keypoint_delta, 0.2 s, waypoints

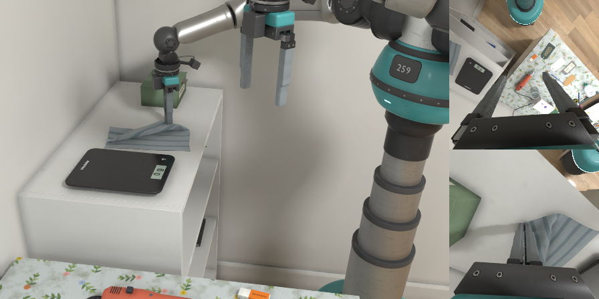R -137 610 1282, 0 100 1, 39 1 -92, 2. L 76 320 801, 0 100 0, 62 0 -79, 80. Camera 881, 2 48 88, 100 -4 0

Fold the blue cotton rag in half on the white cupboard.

R502505497500500503503500495 L499500500
